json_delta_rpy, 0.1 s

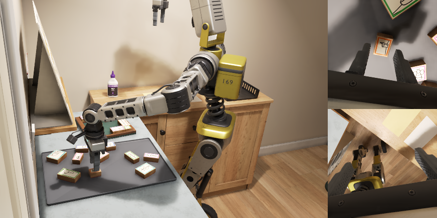R 387 -253 451, 0 0 -100, 0 -100 0, 110. L 323 577 56, 0 0 -100, 70 -72 1, 42. Base. Camera -180 1444 756, 25 -87 -42, -95 -31 7

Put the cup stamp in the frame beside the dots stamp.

{"left": {"position": {"x": 0.1, "y": -0.2, "z": -6.0}}}
